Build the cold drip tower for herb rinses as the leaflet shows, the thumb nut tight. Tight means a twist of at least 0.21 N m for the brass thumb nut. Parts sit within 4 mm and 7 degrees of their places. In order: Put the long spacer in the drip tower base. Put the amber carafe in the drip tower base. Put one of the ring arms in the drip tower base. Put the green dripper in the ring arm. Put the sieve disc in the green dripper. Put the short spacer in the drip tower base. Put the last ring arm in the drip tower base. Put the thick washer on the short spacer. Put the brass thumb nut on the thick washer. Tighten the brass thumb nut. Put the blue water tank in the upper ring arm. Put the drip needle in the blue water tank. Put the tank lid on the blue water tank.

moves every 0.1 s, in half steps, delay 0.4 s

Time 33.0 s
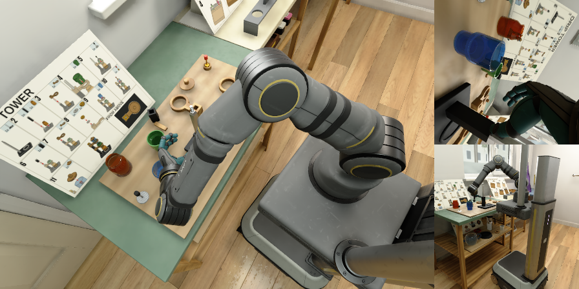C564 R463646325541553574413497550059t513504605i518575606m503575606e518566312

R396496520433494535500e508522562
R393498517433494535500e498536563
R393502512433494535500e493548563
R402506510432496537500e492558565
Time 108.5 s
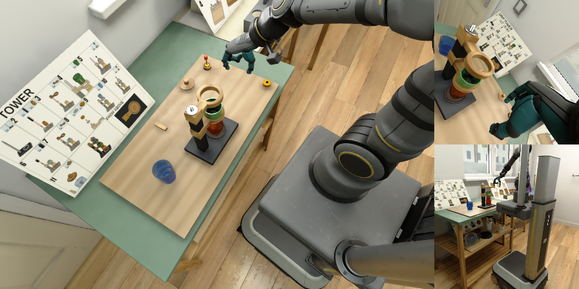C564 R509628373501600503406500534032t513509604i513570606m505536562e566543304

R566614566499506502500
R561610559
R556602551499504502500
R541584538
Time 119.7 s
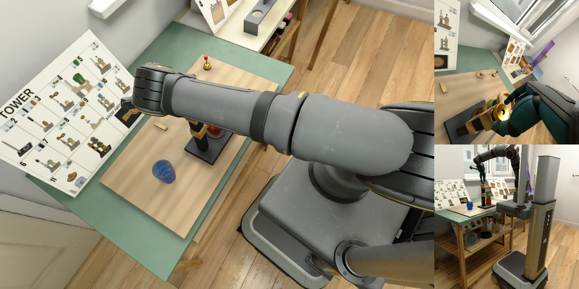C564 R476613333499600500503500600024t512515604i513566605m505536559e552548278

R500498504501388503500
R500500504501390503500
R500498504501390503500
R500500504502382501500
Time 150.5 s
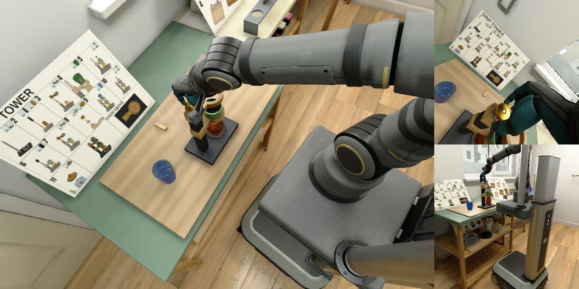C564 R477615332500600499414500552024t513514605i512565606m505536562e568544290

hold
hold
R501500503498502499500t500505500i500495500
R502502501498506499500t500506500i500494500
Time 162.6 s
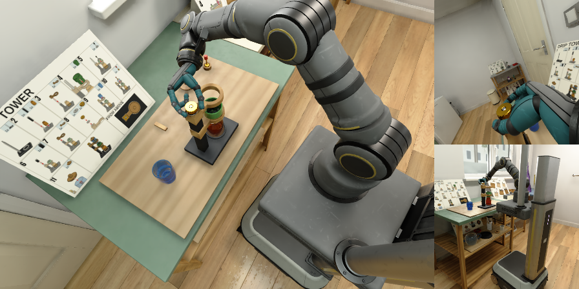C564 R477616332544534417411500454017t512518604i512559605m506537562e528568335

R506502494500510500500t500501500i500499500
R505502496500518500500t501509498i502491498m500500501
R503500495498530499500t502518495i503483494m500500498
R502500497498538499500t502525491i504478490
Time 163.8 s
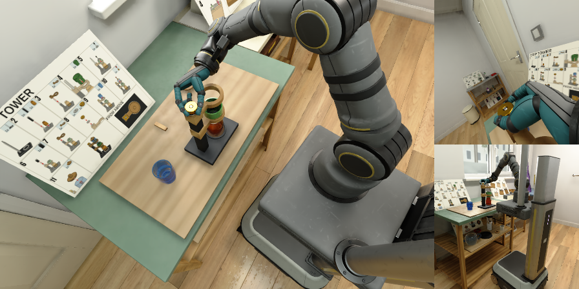C564 R476617330505533406400500494007t514524604i514548604m505539555e539557329

R501498503501546498500i502490496
R501498503501546498500t502520493i502487494m500499499
R501498503500546500500t502517495i502490496
R501500503500546500500t502519494i502489496
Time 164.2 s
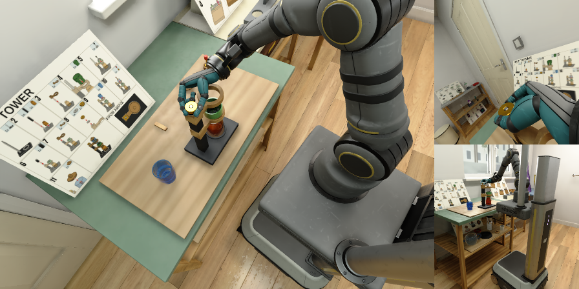C564 R475617330480534408402500521008t513524604i513549605m505539554e545551323

R500500504500540500500t502518494i502490496
R500500504500530500500t502519494i502489496
R500500504500518500500t502521493i502487495
Rt502523491i502485493
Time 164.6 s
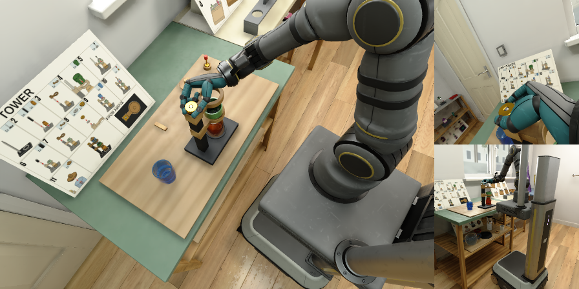C564 R475617330456534417412500547007t513524604i514548604m505539553e552547316

Rt502524491i502485493
hold
Rt502523491
hold
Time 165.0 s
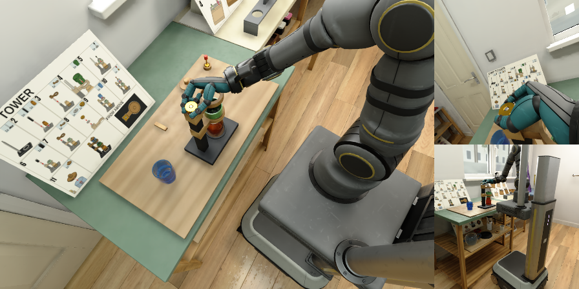C564 R474617331445534424419500558006t513524604i514547604m505540552e555545313

R502498504t501512497i501493497m500499500
R504498505t499500500i499500500m500500501
R506496506t500499500i500501500
R508496507t500499500i500501500
R508496509t500499500i500501500
R509496512t500498500i500502500
R507496511t500491500i500510500m500498503
Rt500485500i500518500m500497504
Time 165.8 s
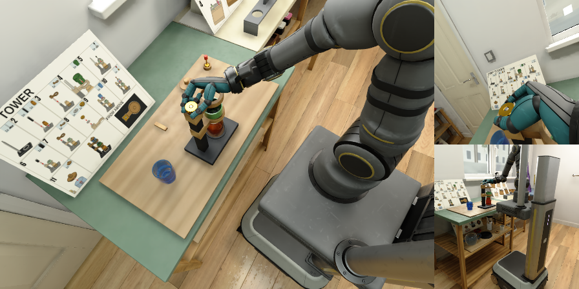C564 R475617331445534424419500559010t513522604i513551605m505540553e555545312

Rt500485500i500519499m500499504
Rt500494500i500510500m500499506
Rt499500500i500501500
Rt500503500
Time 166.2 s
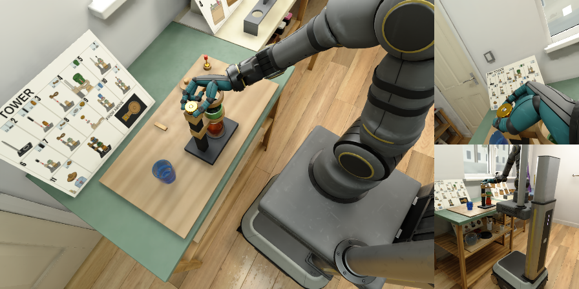C564 R476616332444534424419500559022t513515604i513560605m506538555e556545312

Rm500500502
Rt500501500
hold
hold
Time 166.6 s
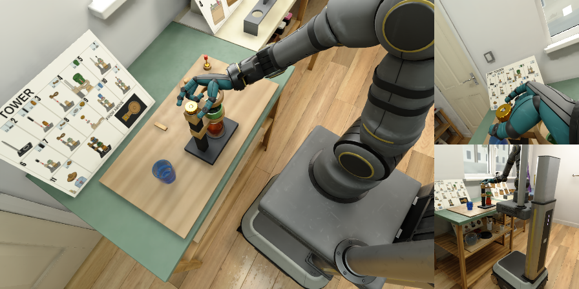C564 R476616332445534424419500559032t513509604i513569605m505537561e556545312

hold
R498500503500482500500t500502500i500498500
R497500505500460500500t500510499i500490499m500500499
R494500506500432500500t500503500i500497500m500499500
R494502506501412498500t501511499i501489499m500500499
R493502505499402497500t500497500i500504500m500500501
R493502505499398497500
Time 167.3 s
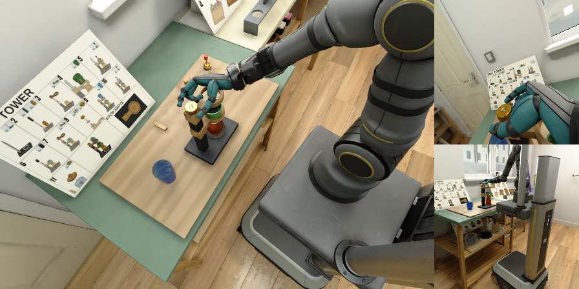C564 R476616332449534421416499554029t513510604i513568605m505537562e553546315

R492500502498396499500t499494501
R493500500500400500500
R494500499500414500500t500499500
R497500498500434500500e453570533
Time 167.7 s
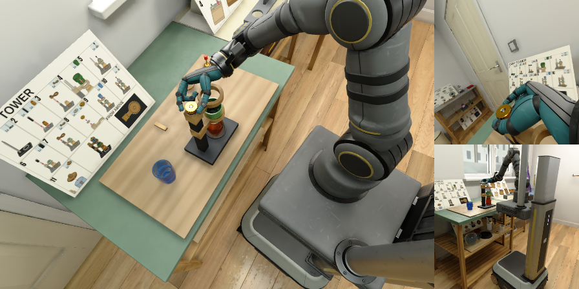C564 R476616332494534406400500507020t513517604i513562605m505537562e540556329

R498500499499460502500
R500498500
hold
hold
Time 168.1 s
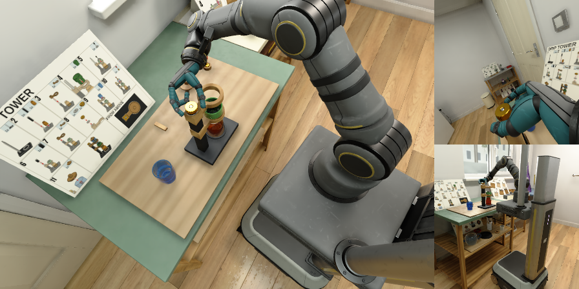C564 R476616332545534418412501452027t513512605i513566605m505537563e528570337

R500498500500500500500
hold
R500500500t500505500i500496500
R503500499
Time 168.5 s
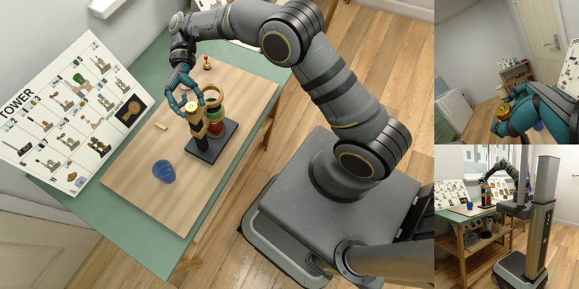C564 R477616332555534424419500441027t513512604i513566605m505537563e527573338

Rt500505500i500496500e508498507
R504500498t500504500i500496500
Rt500504500i500496500
R502502497
R502502497t500504500i500497500
R505502496t500504500i500497500
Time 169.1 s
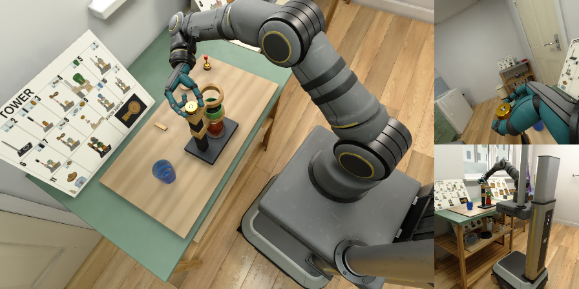C564 R477616332555534424419500441020t513517604i513562605m505537563e527573339

R505500496t500504500
R506500494500502500500t500499500i500497500
R506500494500508500500i500497500
R505500496500516500500
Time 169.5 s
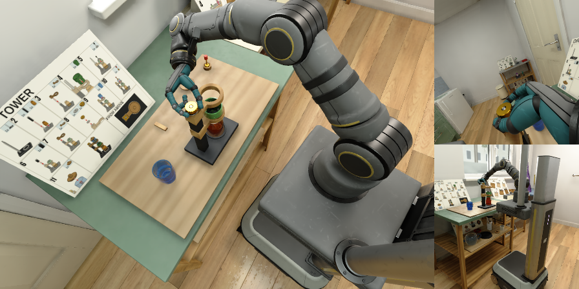C564 R477617332555534424419500441015t513520604i513559605m506537562e528572339

R505500496500524500500i500497500
R504500498500534500500i500497500
R504500498500540500500i500496500
R504500498500546500500t500501500i499500500
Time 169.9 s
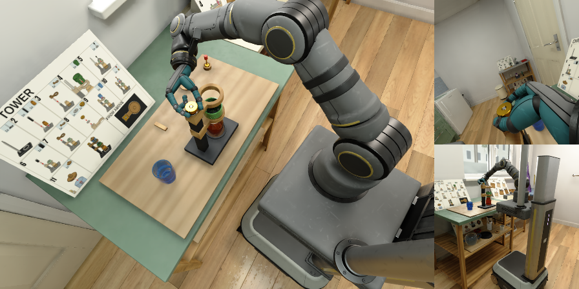C564 R477617331553534422417500444014t513520605i513556605m506537561e529570338

R504500498500546500500t501511498i501493498m500499500
R504502498500548500500t501520495i502485494m500500498
R504502498500548500500t503527491i504479491
R504500498500548500500t502526491i503482492m500500498
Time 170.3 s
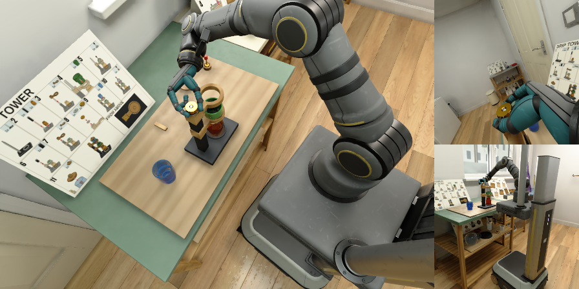C564 R476617331537534414408500461014t513519605i513553605m506537561e534564336

R503498499500548500500t502526491i503482492m500500498
R504498500500546500500m500500498
R503498499500548500500t502524492m500500498
R502498501500548500500t501521493i497487494
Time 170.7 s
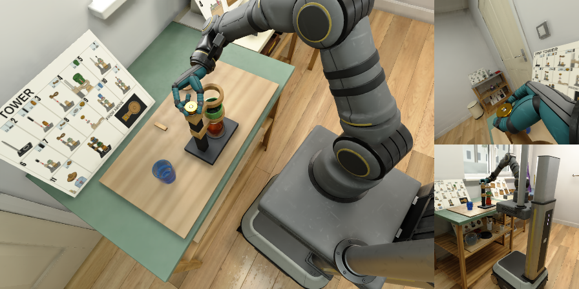C564 R476617330512534407401500487010t513521604i513549604m505539559e541557332

R502496501500548500500t502523492i496486493m500499499
R501498503500546500500t502521493i496488494
R502500504500546500500t503517495i500492496
R502500504501546498500t504519494i502490496m500498500
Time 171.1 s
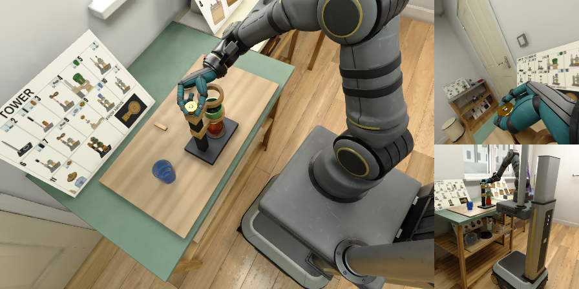C564 R475617330486534407401500515008t513522604i521546604m505541556e547551326

R502500504501544498500t504522493i503488495
R502500504501536498500t504524491i503485493
R502500504500526500500
Ri499485493m500498500
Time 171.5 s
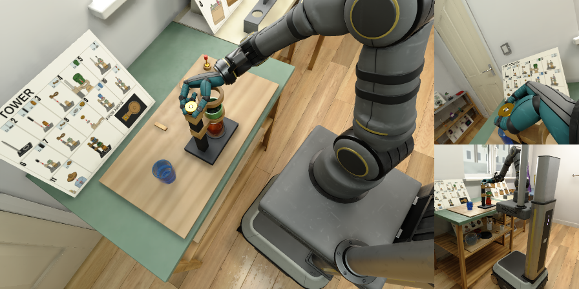C564 R475617330462534414409500541009t513522604i514547603m505541555e553547319

Rt503520493i495488494
Rt503521492i494487493
Rt504523492i496485492m500498500
Ri499485493
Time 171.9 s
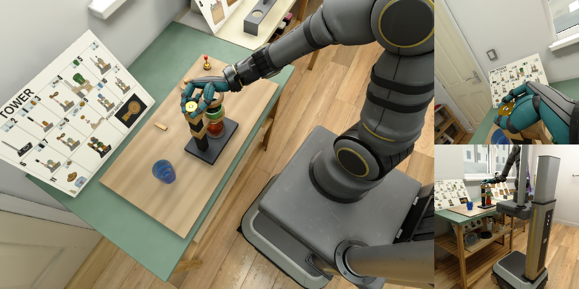C564 R474617331446534423418500558006t514524604i522544603m505541554e556545314

Rt503518494i499488494m500499500
R504498505t501506498i502495498m500500501
R507496504t499500500i504500500
R508496507t500499500i503501500
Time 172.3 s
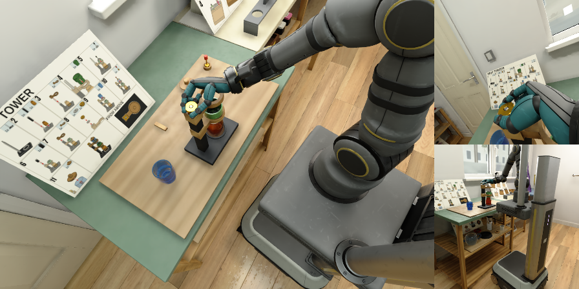C564 R474617331445534424419500559007t515524604i516546604m505540554e556545313

R509494508t500499500i502501500
R508494509t500498500i501501500
R507494511t499495500i500506500m500499502
Rt498488500i498514500m500498504
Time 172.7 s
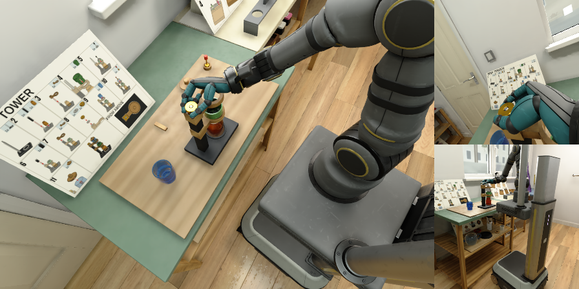C564 R474617331445534424419500559010t514522604i517549604m505541554e556545313

Rt498485500i495519499m500498505
Rt499491500i496515500
Rt499498500i496506500m500499503
Rt500502500m500499503
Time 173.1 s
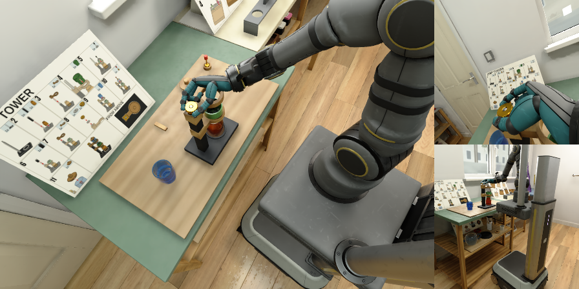C564 R476616332444534424419500559016t514518604i519555605m505540555e557545313

Ri499498500
R502492504t500499500i499501500
R507478508
R510462515
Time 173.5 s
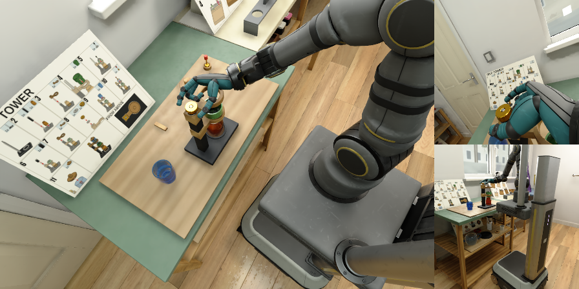C564 R476616332445534424419500559032t513509604i513570605m505537561e557545313

R514452520
R512458519
R509474512
R503488506
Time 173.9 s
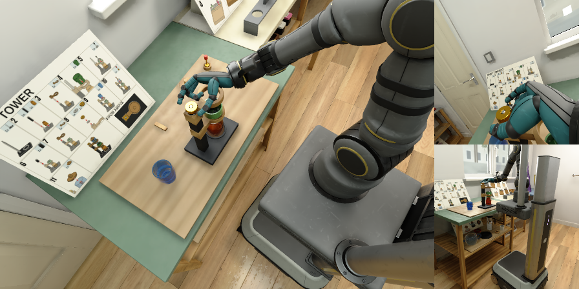C564 R477613333445534424419500559033t513508604i512571605m505537562e558544311

hold
hold
hold
hold
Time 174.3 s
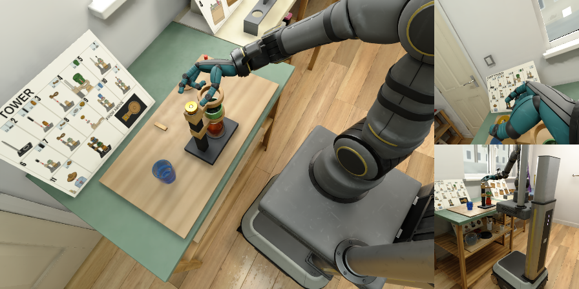C564 R478608336445534424419500559033t513508604i512571605m505537562e561544308

Rt500498501i501503501m500499504
Rt500492501i502509501m499501518
Rt500486500i504512500m499519535
Rt500484498i505515498m499547538
Rt500488498m499546526
Rm499536510
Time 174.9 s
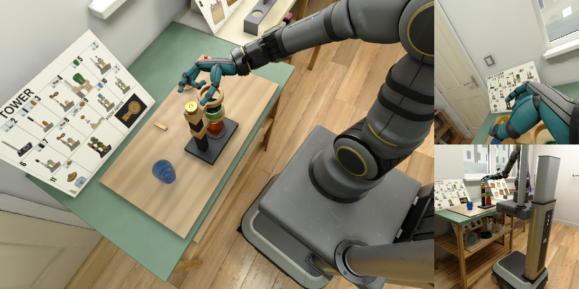C564 R478608336445534424419500559037t513506605i513574606m505536567e561544308

Rm500518501
hold
Rm500504499
R499496502501500498500t500504501i500496501m500497499
